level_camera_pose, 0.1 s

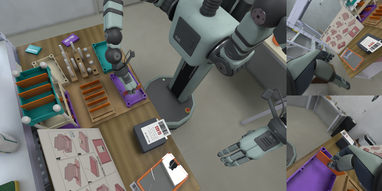R 5 699 374, 12 99 9, 54 1 -84, 0, tips 13 32 105, 18 43 106, 4 44 105, -10 44 102. L 299 458 71, 0 100 0, 84 0 54, 81, tips 13 10 103, 18 -89 104, 3 -89 105, -11 -90 102. Base. Camera 1576, 7 90 44, 100 -8 0
R501675344512599509554501416000t500500500i500500500m500500500r500500500 L575615268500600500584500554081t500500500i500500500m500500500r500500500 B500500500

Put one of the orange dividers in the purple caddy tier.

R501675343515598511554501416000t501511497i500497498m500497499r500499500
